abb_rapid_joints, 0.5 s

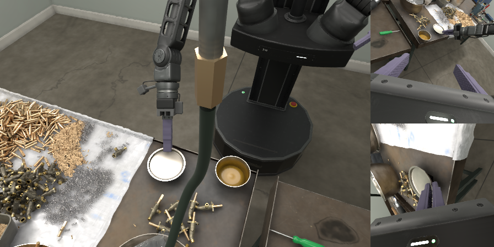R joints 3 44 -18 94 88 19 150, 710 -258 36, 67 25 -70, -66 -24 -72, 5. L joints -23 -14 -36 124 31 48 104, 467 185 283, 46 -65 -60, -69 -69 22, 110. Torso joints 489. Camera 1056 -40 643, -57 -26 -78, -38 93 -3
T_ROB_R: MoveAbsJ [2.5,43.5,-18.0,93.8,88.4,19.3,150.4], vmax, fine, tool0;
T_ROB_R: g_MoveTo 5.1;
T_ROB_L: MoveAbsJ [-23.0,-13.6,-36.1,124.5,31.3,47.8,104.4], vmax, fine, tool0;
T_ROB_L: g_MoveTo 110.0;
Set_torso [489.3];

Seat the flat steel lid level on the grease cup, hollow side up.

T_ROB_R: MoveAbsJ [-4.3,37.6,-20.4,97.8,80.3,17.5,161.0], vmax, fine, tool0;
T_ROB_R: g_MoveTo 0.0;
